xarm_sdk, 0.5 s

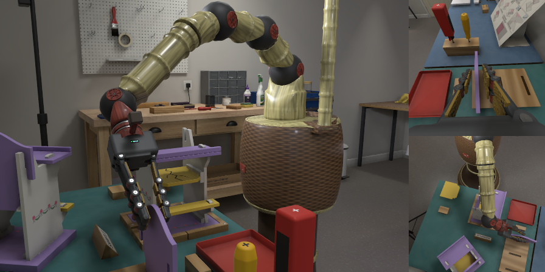R 598 665 159, -21 74 -64, 96 26 0, 30. Camera 639 1286 419, -21 -96 -19, -98 22 0
arm.set_servo_cartesian([597.9, 664.5, 158.9, -179.6, -50.3, 105.0])
arm.set_gripper_position(190)

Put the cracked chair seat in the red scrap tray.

arm.set_servo_cartesian([598.8, 662.3, 180.3, -179.7, -50.3, 105.1])
